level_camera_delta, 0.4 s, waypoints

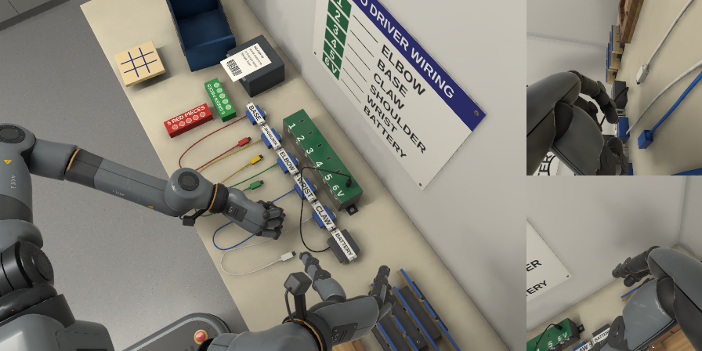R 83 624 110, 1 68 74, 95 23 -22, 96, tips 17 -13 122, 29 106 124, 6 107 125, -18 107 121. L -29 903 284, 63 71 32, -65 25 72, 7, tips 17 -30 108, 25 -63 109, 6 -44 75, -13 -40 67. Camera 949, -6 92 39, 100 6 0

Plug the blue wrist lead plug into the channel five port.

R500500500 L510544507500501500501t500500500i500499500m500500500r500500501
